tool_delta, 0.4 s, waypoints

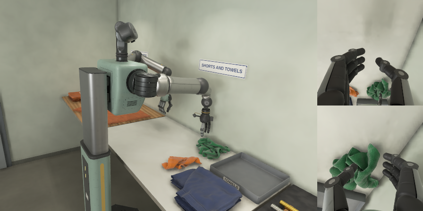R 364 624 1389, 2 100 -2, 47 1 88, 62, tips 0 -41 145, 23 40 147, 0 39 147, -23 39 147. L 81 530 1572, 0 100 1, 83 -1 56, 25, tips 0 23 145, 23 -21 146, 0 -20 147, -23 -21 147. Base. Camera 722, 1 30 95, 100 -5 0

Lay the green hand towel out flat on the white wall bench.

R519511523500501519501t500500500i500500500m500500500r500500500 L500500500500500500501t500500500i500500500m500500500r500499500 B500500500
